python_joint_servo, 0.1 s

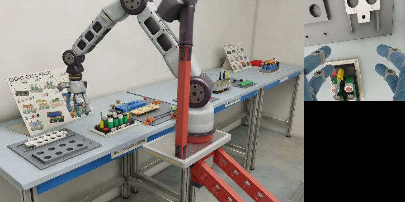R joints -26 31 103 -1 46 33, 757 235 982, -1 -1 -100, 99 -12 0, 74, tips 19 -45 147, 18 45 147, -18 45 146, -18 -45 147. Torso joints 450. Base. Camera -374 989 1430, 64 -72 -29, -74 -67 1
arm.servo_j([-0.449, 0.549, 1.806, -0.013, 0.797, 0.574])
arm.gripper.move(0.074)
arm.move_thumb(0.019, -0.045, 0.147)
arm.move_index(0.018, 0.045, 0.147)
arm.move_middle(-0.018, 0.045, 0.146)
arm.move_ring(-0.018, -0.045, 0.147)
torso.move(0.450)
base.move(0.000, 0.000, 0.000)

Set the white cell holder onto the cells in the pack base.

arm.servo_j([-0.527, 0.639, 1.687, -0.007, 0.817, 0.594])
arm.gripper.move(0.090)
arm.move_thumb(0.019, -0.053, 0.147)
arm.move_index(0.018, 0.052, 0.147)
arm.move_middle(-0.018, 0.052, 0.146)
arm.move_ring(-0.018, -0.052, 0.146)
